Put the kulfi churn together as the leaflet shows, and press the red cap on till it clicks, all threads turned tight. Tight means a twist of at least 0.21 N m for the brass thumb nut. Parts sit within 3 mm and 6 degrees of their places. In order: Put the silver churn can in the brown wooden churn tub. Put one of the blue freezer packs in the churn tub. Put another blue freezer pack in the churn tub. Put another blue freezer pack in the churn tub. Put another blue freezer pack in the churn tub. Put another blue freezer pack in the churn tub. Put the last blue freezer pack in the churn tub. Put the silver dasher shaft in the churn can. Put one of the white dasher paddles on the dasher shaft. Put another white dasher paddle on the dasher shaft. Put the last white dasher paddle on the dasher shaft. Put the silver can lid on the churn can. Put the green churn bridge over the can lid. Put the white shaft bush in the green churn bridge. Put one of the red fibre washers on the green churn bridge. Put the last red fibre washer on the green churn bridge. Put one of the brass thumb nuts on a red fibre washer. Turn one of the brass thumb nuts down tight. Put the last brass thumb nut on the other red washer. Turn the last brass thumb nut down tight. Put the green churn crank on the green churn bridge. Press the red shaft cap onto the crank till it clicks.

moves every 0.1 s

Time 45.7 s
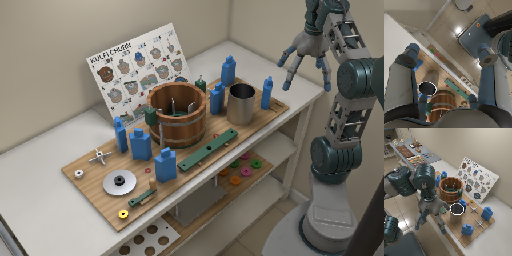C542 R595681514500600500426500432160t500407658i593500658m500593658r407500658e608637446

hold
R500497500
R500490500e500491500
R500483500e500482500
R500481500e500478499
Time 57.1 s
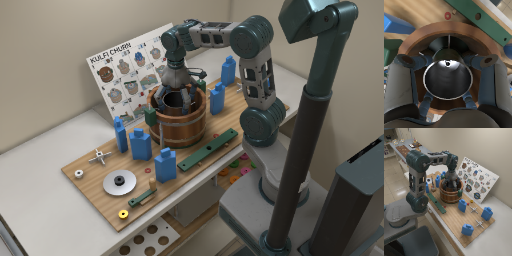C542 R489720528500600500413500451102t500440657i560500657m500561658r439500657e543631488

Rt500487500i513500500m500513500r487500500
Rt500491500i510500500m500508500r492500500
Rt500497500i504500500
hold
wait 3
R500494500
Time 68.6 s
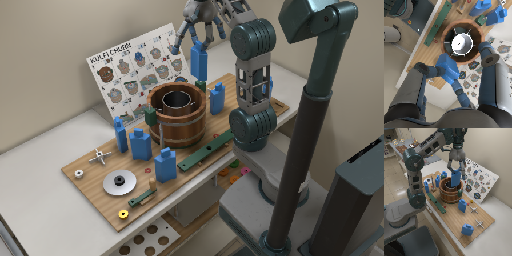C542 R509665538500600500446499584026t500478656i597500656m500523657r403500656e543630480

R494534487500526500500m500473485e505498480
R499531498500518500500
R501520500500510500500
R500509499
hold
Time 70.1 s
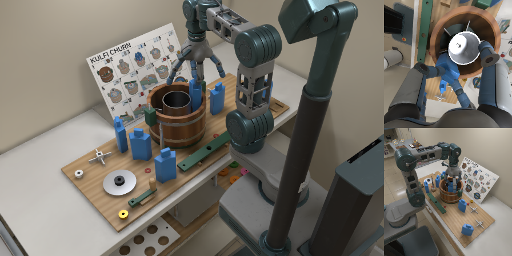C542 R506697532500600500478500597025t500478656i597500656m500523657r403500656e545629472

R500540500
R500532499
R500524499
R500517500
R500513500
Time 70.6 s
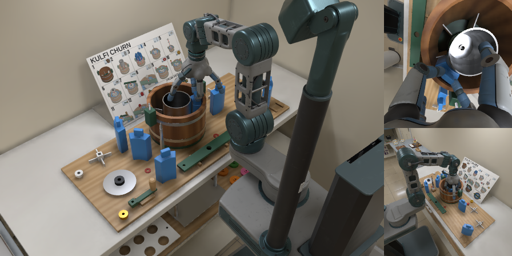C542 R507716532500600500478500597025t500478656i597500656m500523657r403500656e543629474

R500507500
hold
hold
Rt500512495m500479489
R501500500t500504498m500493497
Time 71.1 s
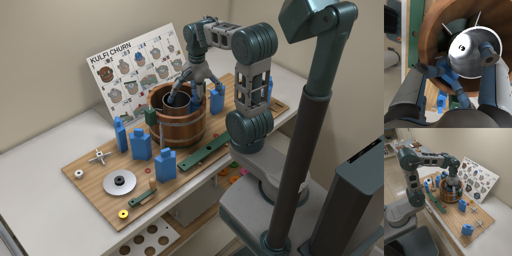C542 R507718532500600500478500597026t500478656i597500656m500523657r403500656e543629474

Rt500499500m500501500
R500499500t500497500m500503500
Rt500495500m500505500
Rt500492500i513500493m500508500r488500493
Ri518500489m500506500r482500490
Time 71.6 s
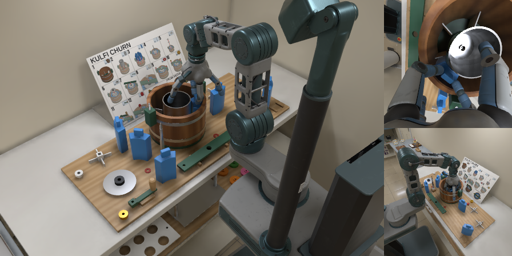C542 R507718532500600500478500597034t500473657i597500656m500527657r403500656e543629474

Ri520500488
Ri516500489r483500489
Ri510500492r489500491
Ri506500495r491500493
hold
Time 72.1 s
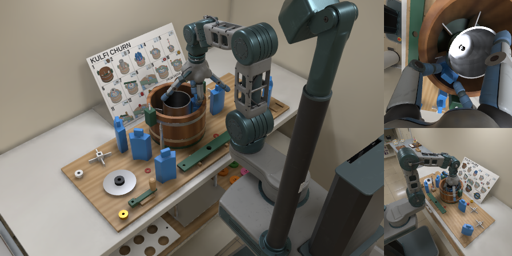C542 R507718532500600500478500597045t500468657i622500640m500532657r378500640e543629474

Ri502500498
hold
Ri501500499r499500499
hold
R500501500
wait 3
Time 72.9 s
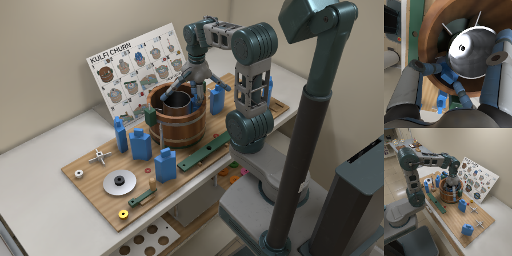C542 R507718532500600500478500597045t500468657i624500639m500532657r376500638e543629475

R500493500t500499500m500501500
R502486500500501500500
R510480501500508500500
R521479504500518500500
R536487509499526500500
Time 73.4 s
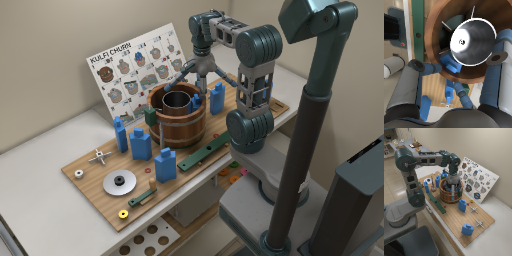C542 R511710533500600501490499600046t500467657i624500639m500533657r376500638e546629472

R545497516499532500500
R541502529500536500500
R529503541500536500500
R517504547500533499500
R509505544500529499500
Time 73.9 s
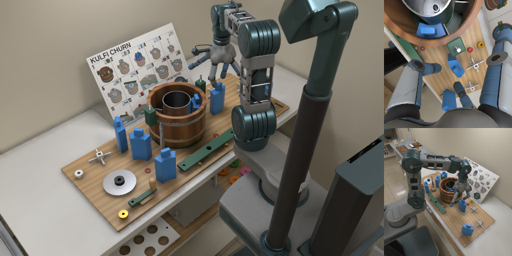C542 R529710549500600499550501587047t500467657i624500638m500533657r376500638e547630482

R503508527501519500500
R500512511501510500500
R499509502501504500500
hold
hold
